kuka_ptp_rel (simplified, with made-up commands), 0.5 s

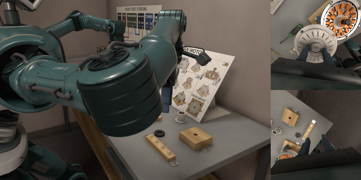R joints 120 74 -101 120 -75 101 -89, 360 -326 199, 0 -1 -100, -70 -71 0, 40. L joints 110 34 -100 111 -74 87 25, 400 105 160, 0 2 -100, -76 -65 -1, 44. Torso joints 322. Base. Camera 50 -731 436, 44 82 -36, 88 -47 0

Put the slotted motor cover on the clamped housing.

L: PTP_REL {A1 1.22, A2 -12.48, A3 3.60, A4 -7.08, A5 3.71, A6 1.39, A7 5.15}
L: GRIP(33.6)
